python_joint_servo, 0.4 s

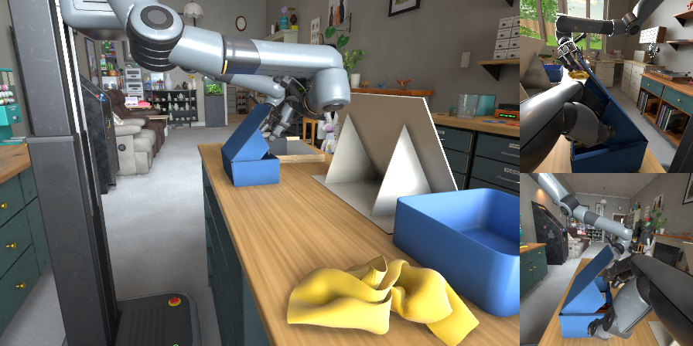R joints 16 37 -11 76 106 -94 -56, 448 -220 974, -47 47 -75, 35 87 34, 70, tips 17 4 123, 28 90 125, 6 90 125, -16 90 121. L joints 38 19 -39 52 105 -93 -61, 431 45 919, -70 -21 -69, -3 97 -26, 0, tips 17 -40 124, 24 -54 125, 6 -53 124, -14 -43 56. Torso joints 843. Base. Camera 194 -1040 1096, 25 93 -27, 97 -26 -1
right.servo_j([0.276, 0.653, -0.196, 1.324, 1.849, -1.641, -0.979])
right.gripper.move(0.070)
right.move_thumb(0.017, 0.004, 0.123)
right.move_index(0.028, 0.090, 0.125)
right.move_middle(0.006, 0.090, 0.125)
right.move_ring(-0.016, 0.090, 0.121)
left.servo_j([0.656, 0.332, -0.686, 0.902, 1.830, -1.619, -1.058])
left.gripper.move(0.000)
left.move_thumb(0.017, -0.040, 0.124)
left.move_index(0.024, -0.054, 0.125)
left.move_middle(0.006, -0.053, 0.124)
left.move_ring(-0.014, -0.043, 0.056)
torso.move(0.843)
base.move(0.000, 0.000, 0.000)

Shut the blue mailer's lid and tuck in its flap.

right.servo_j([0.055, 0.767, -0.121, 1.757, 1.713, -1.380, -0.744])
right.gripper.move(0.096)
right.move_thumb(0.017, -0.012, 0.122)
right.move_index(0.029, 0.106, 0.124)
right.move_middle(0.006, 0.107, 0.125)
right.move_ring(-0.018, 0.107, 0.121)
left.servo_j([0.657, 0.330, -0.686, 0.898, 1.830, -1.619, -1.060])
left.move_thumb(0.020, -0.065, 0.113)
left.move_index(0.023, -0.039, 0.119)
left.move_middle(0.006, -0.043, 0.119)
left.move_ring(-0.013, -0.043, 0.056)
